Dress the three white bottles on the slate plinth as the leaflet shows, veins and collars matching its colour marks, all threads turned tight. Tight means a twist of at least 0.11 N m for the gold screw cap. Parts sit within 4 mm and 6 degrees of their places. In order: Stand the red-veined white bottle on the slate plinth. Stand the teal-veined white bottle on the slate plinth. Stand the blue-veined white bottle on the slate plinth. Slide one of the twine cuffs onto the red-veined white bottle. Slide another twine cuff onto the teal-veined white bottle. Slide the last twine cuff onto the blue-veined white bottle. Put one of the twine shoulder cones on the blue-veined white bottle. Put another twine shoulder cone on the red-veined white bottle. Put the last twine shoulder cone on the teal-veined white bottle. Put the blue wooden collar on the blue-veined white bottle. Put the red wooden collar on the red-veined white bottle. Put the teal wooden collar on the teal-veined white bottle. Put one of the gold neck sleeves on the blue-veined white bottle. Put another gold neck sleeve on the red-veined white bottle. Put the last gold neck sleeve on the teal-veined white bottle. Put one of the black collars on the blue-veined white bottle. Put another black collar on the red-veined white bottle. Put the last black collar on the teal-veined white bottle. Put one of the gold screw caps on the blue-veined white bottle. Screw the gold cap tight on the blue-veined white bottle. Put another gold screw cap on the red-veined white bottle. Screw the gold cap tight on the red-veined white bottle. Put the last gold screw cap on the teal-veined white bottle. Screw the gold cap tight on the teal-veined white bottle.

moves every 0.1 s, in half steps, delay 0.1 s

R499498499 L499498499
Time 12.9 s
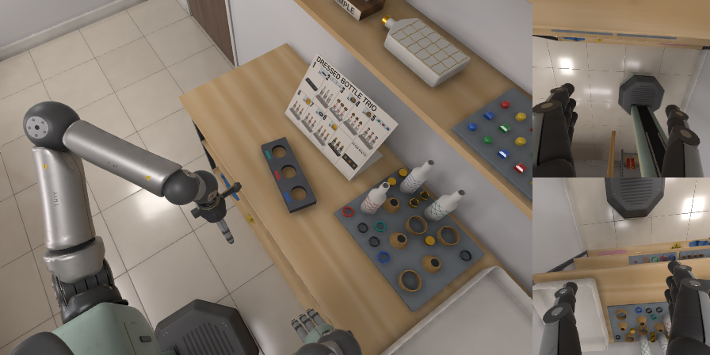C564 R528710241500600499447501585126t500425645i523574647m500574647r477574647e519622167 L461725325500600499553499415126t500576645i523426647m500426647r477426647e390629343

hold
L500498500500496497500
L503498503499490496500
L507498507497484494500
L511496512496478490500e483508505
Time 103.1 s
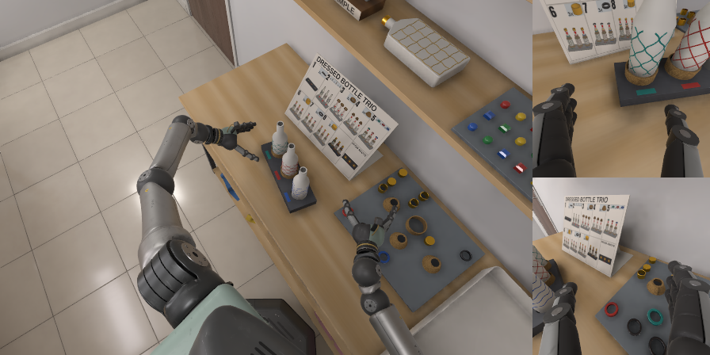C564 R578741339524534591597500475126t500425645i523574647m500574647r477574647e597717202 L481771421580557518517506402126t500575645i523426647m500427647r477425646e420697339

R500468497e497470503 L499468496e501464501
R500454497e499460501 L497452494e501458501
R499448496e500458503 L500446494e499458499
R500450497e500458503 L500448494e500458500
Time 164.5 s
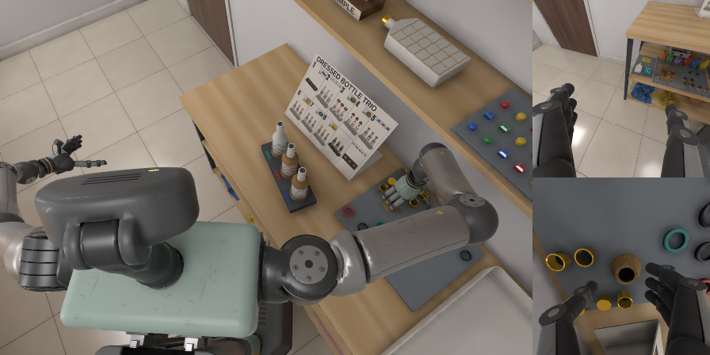C564 R615769360500600500411500454069t500456645i523543647m500543647r477543647e600654300 L320766408548557567578506438126t500576645i523426646m500427647r477426647e328692306

Re500520494
hold
Re500518497
R500496500e499522493
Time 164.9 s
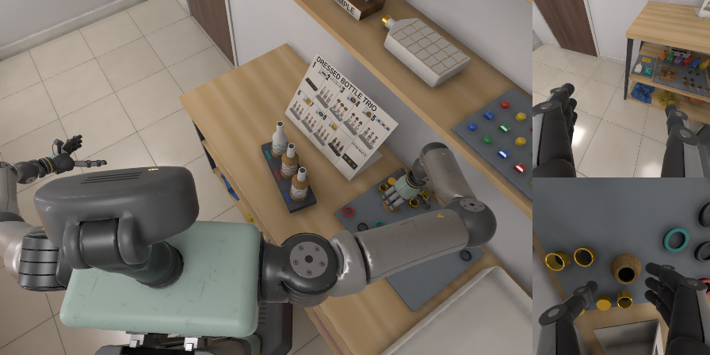C564 R615770360500600500411500454069t500456645i523543647m500543647r477543647e600657298 L320766408548557567578506438126t500576645i523426646m500427647r477426647e328692307

R501498499e499524496
Re499520499
hold
Re497518494
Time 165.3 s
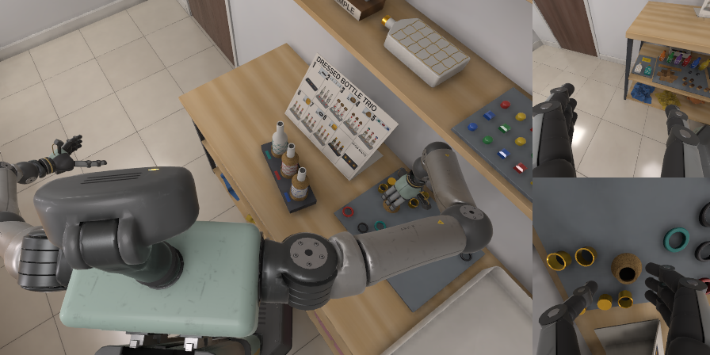C564 R615769360500600500411500454069t500456645i523543647m500543647r477543647e600661297 L320766408548557567578506438126t500576645i523426646m500427647r477426647e328692307

hold
R502500496499500499500e496522498
R501496501e495524494
Re496524498
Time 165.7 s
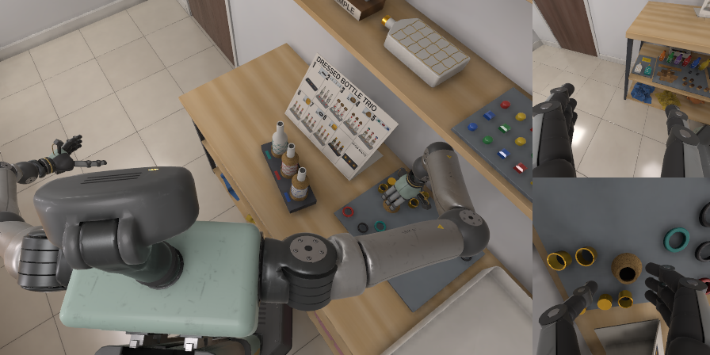C564 R615769360500600500411500454069t500456645i523543647m500543647r477543647e600664295 L320766408548557567578506438126t500576645i523426646m500427647r477426647e328692307

R500498500e495522494
Re495524497
R499498499e495524497
Re494522500
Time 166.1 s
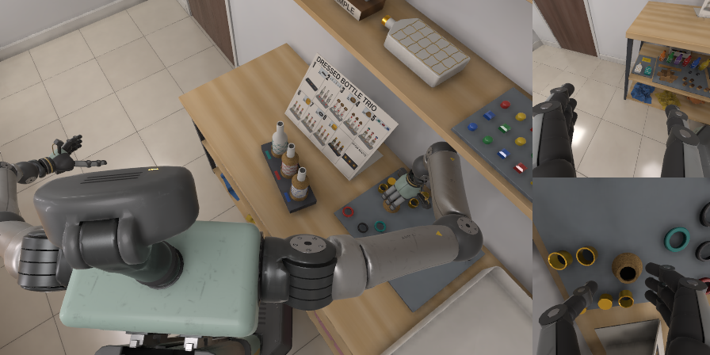C564 R615769360500600500411500454069t500456645i523543647m500543647r477543647e599669294 L320766408548557567578506438126t500576645i523426646m500427647r477426647e328692307

R500498500e492526497
Re490530498
Re489534499
hold
